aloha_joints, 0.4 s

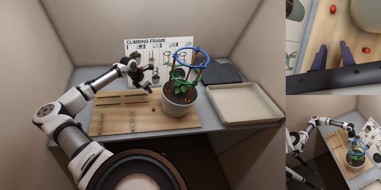R joints -53 77 92 102 -94 -70 14, 747 -90 876, 3 -45 -89, -87 -45 20, 30. Torso joints 678. Camera 245 -7 1463, 62 -6 -78, -10 -100 0
[-0.928, 1.352, 1.605, 1.783, -1.645, -1.216, 0.244, 0.28, 0.678]

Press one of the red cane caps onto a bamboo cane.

[-0.836, 1.398, 1.603, 1.681, -1.735, -1.286, -0.178, 0.28, 0.677]
